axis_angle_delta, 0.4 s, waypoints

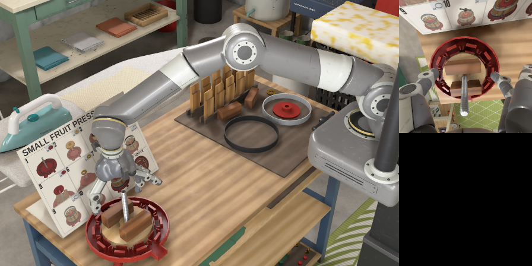R 540 530 145, 3 -1 -100, -13 -99 1, 120, tips 0 -73 176, 30 123 159, 0 70 178, -30 124 157. Base. Camera -435 1197 1266, 55 -57 -61, -72 -69 0

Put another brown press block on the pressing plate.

position: 1.4 -7.0 1.5; rotation: 0.05 0.11 -0.99 12.9; gripper: 11.0; thumb: 0.0 0.3 0.0; index: 0.0 0.1 -0.1; middle: 0.0 -0.3 -0.1; ring: 0.0 0.0 0.0
